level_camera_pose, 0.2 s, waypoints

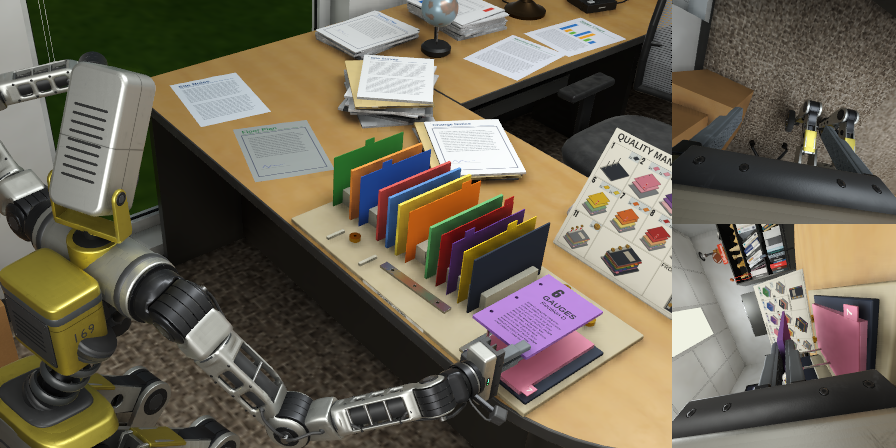R 368 1123 1153, 82 0 57, 0 100 0, 6. L -504 1053 1702, 0 100 0, 76 0 -65, 110. Base. Camera 1972, 1 59 81, 100 -2 0
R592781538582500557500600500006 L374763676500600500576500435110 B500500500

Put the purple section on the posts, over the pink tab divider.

R592782538582500557500600501000 L374763675
